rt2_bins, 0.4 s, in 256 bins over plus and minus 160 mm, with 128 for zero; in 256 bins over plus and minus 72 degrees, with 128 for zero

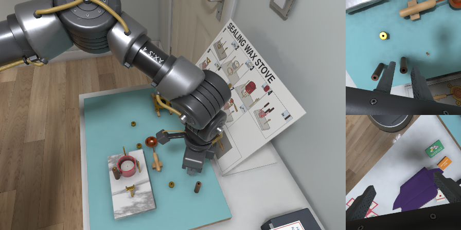R 451 -125 362, 0 0 -100, 36 93 0, 110. L 616 302 79, 0 0 -100, 34 94 0, 30. Base. Camera 512 15 663, 9 62 -78, 100 -9 4

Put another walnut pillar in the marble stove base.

0 128 128 128 128 128 128 0 128 128 124 128 128 128 185 128 128 128
